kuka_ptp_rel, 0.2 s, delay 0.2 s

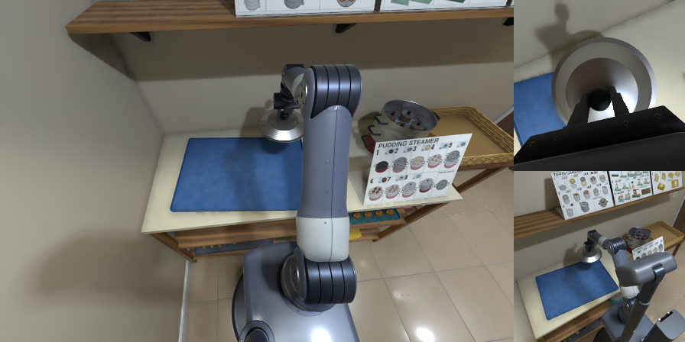R joints 4 51 57 0 56 -1, 699 -45 1044, 29 -2 -96, -6 -100 0, 37. Torso joints 577. Base. Head -6 54. Camera 15 146 1593, 58 -6 -81, -10 -99 0

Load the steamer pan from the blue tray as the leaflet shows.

PTP_REL {A1 4.01, A2 0.32, A3 -3.29, A4 0.47, A5 3.10, A6 -1.13}
GRIP(0.0)
